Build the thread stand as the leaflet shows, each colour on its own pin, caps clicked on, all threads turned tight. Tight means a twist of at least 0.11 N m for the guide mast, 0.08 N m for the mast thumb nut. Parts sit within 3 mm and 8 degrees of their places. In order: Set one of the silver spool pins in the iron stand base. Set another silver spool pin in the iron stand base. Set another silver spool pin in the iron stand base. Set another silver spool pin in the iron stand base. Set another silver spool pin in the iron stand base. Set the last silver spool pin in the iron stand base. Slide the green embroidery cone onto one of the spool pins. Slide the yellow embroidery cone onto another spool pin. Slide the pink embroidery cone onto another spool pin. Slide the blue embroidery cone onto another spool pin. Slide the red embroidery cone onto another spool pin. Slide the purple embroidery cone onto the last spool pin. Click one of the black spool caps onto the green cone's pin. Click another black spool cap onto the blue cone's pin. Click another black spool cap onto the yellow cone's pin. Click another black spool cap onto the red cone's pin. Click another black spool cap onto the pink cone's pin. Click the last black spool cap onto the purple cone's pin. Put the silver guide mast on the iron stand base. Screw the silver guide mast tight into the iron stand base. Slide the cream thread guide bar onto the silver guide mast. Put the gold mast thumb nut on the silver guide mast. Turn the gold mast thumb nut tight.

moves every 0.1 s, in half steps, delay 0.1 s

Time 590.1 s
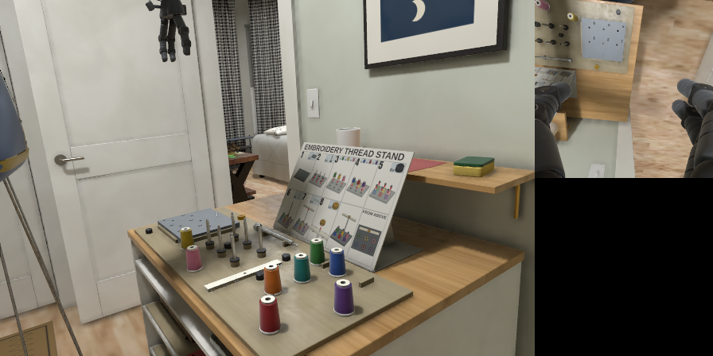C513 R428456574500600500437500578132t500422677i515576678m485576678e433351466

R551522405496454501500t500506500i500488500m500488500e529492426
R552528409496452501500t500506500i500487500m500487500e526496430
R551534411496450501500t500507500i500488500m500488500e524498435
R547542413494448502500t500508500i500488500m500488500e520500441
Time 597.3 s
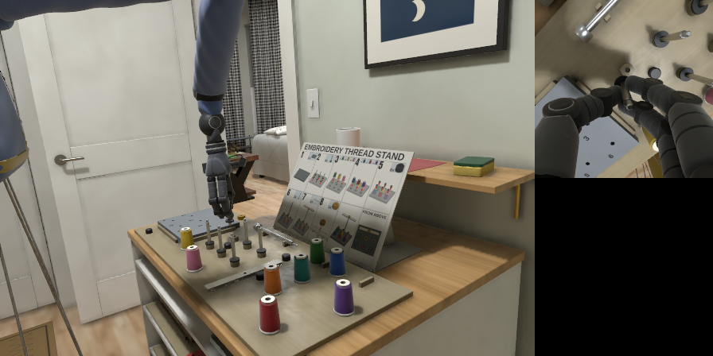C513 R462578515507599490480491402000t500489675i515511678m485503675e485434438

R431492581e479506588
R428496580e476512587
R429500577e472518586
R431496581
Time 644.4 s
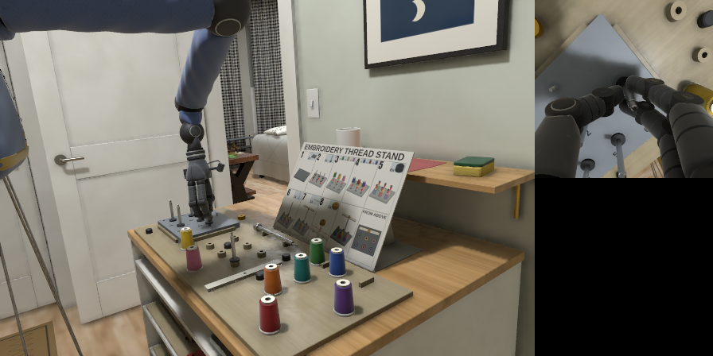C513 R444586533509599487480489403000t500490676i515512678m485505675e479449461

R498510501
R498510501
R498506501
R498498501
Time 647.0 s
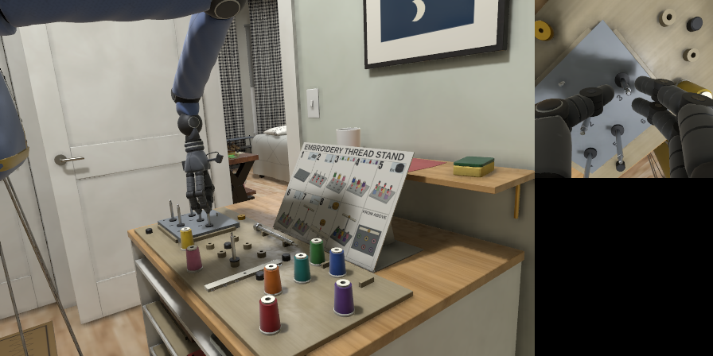C513 R444576533510599487481489402024t500476676i515523678m485522678e479437462

R525440432e521454417
R536470411501500502500e524472398
R539492397
R540496394
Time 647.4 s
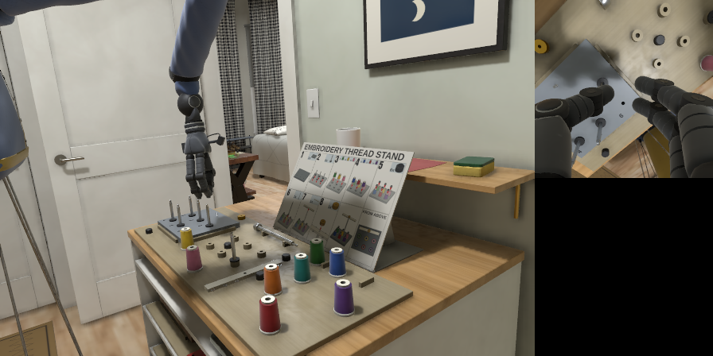C513 R449564520509599488481490402024t500476676i515523678m485522678e482426446

R540498394501500502500
R540498394e512496377
R539498392e505494382
R538498395e501496382
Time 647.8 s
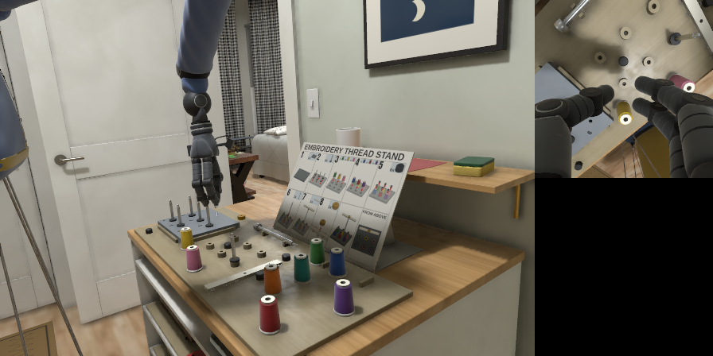C513 R458564498508599489481491402024t500476676i515523678m485523678e486425421

R539506397e497506379
R539514398501500502500e491512383
R531522415e491526396
R519532445e496544429
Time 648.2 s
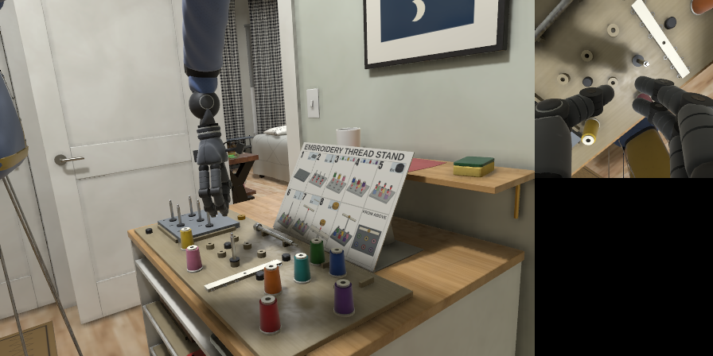C513 R467565476507599490481491402024t500476676i515523678m485523678e485425396

R509530473
R502518493
R498502501
hold
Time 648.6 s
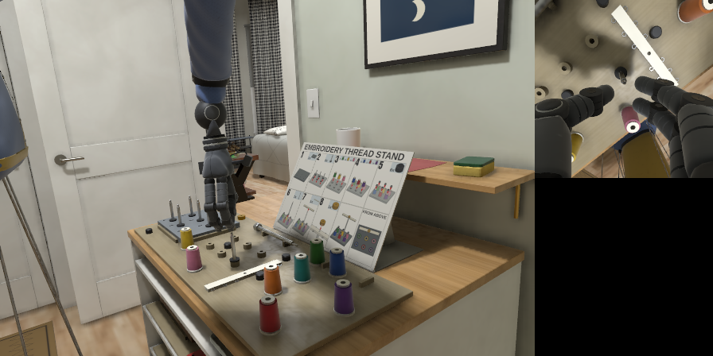C513 R471571468507599490481491402024t500476676i515523678m485523678e485431387

hold
hold
R500512500
R500528500
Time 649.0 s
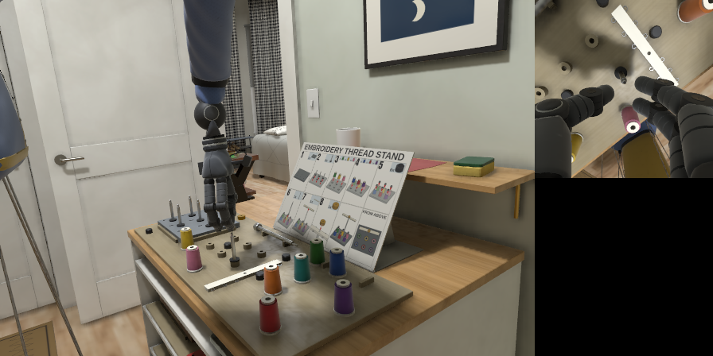C513 R470571468507599490481491402024t500476676i515523678m485523678e485431387

R498544501
R499552503
R498556501499502498500
R497548499
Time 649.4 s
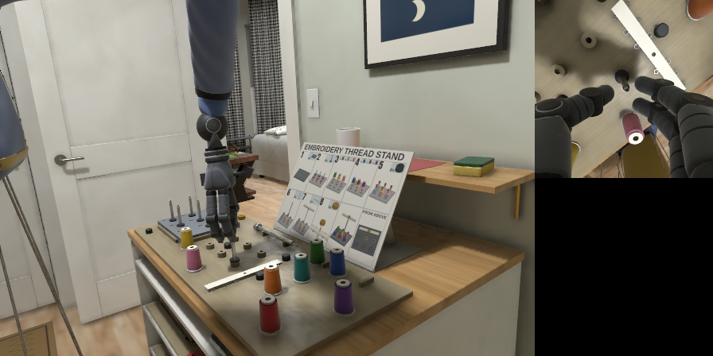C513 R471580468507599489481491402024t500476676i515523678m485523678e486437389

R497538499e502526506
R496526501502500499500
R496512501
hold
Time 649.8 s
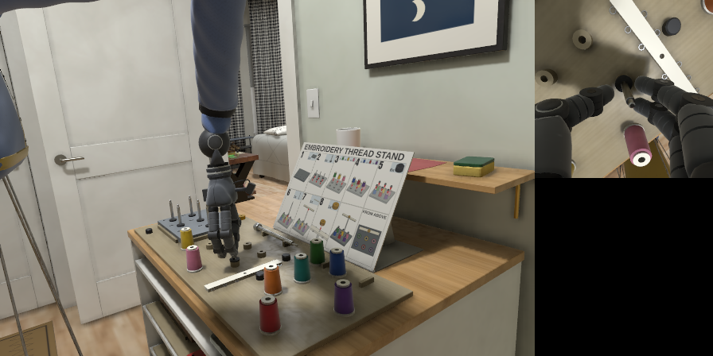C513 R471589468507599489480491402024t500476676i515523678m485523678e486443391

hold
hold
Rt500503500i500495499m500496500
Rt500504500
Ri500495500m500496501
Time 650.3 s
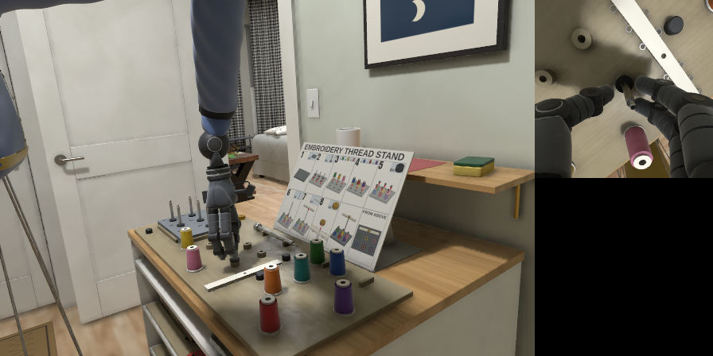C513 R471589468507599490480491402023t500477676i515522678m485522678e486443390

Rt500504500i500496500m500495500
Rt500504500i500496500m500495500
Ri500495500m500494500
Rt500504501i500495500m500495500
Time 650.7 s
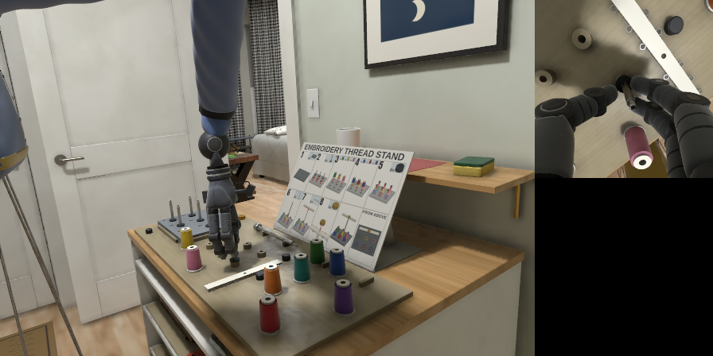C513 R471589468507599490480491402012t500482676i515517678m485516678e486443390

Rt500504501i500496500m500495500
Rt500504500i500495500m500494500
Rt500505500i500495500m500495500
Rt500506500i500500499m500496500
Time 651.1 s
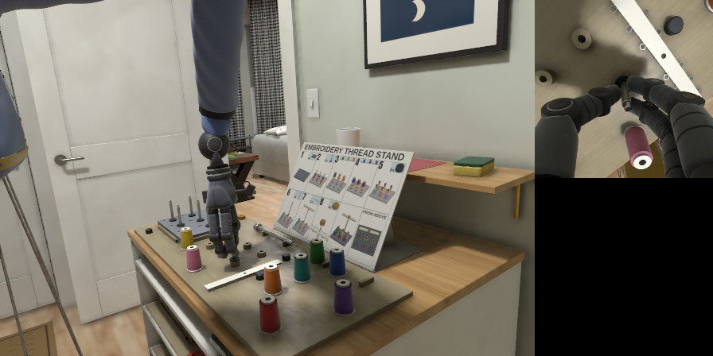C513 R471589468507599490480491402003t500486677i515512678m485511678e486443390

R496490501t500504498i500497498m500498498
R496480501t500507496i500494497m500496497
R498466501t500508495i500489496m500494497
R496458501
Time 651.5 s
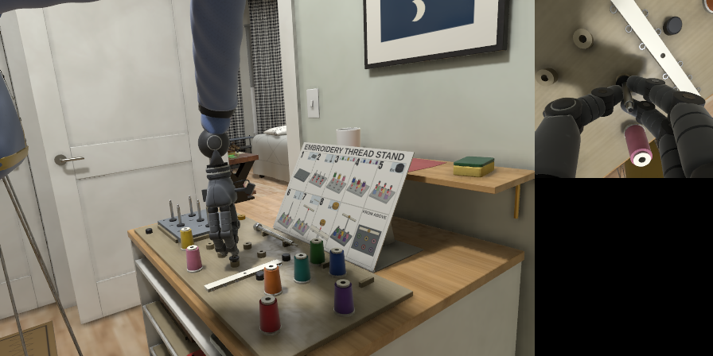C513 R471588468507599490480491402000t500489676i515512678m485506677e486442390

R488448513
R475442529
R457448554i500490496e505472552
R441462573e508480585
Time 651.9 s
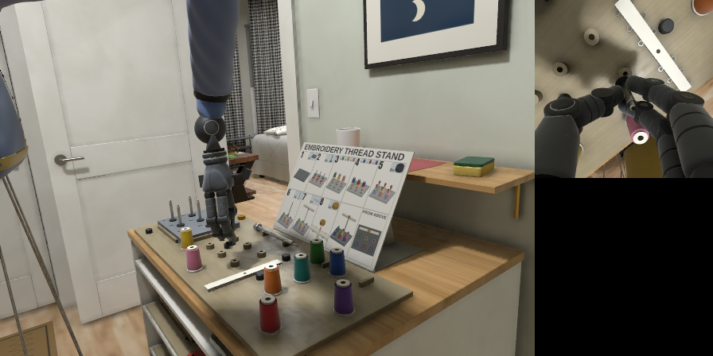C513 R469578471507599490480492402000t500490676i515512678m485503676e486437391

R432476585e507494600
R431484587e504504604
R430490584e499508608
R430492585e496508609
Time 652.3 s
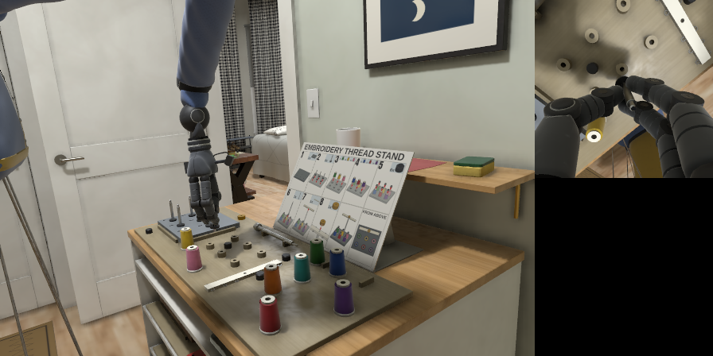C513 R456573487508599490480491402000t500490676i515512678m485503676e487434411

R429498586e492514606
R429502586e488518606
R430506585
R432508585
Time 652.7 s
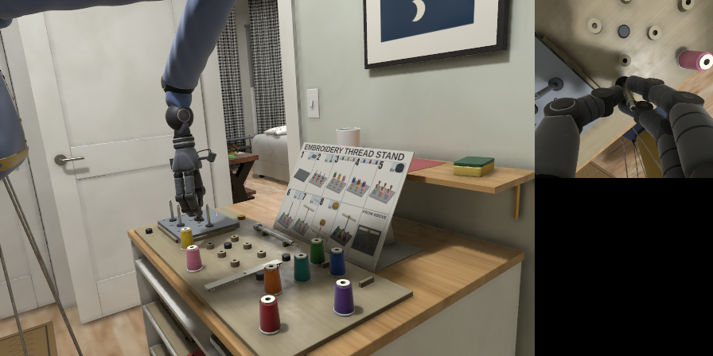C513 R441572505507599490480491402000t500490676i515512678m485503676e486436435

R435522580
R441532573
R459540548e483538565
R479540523
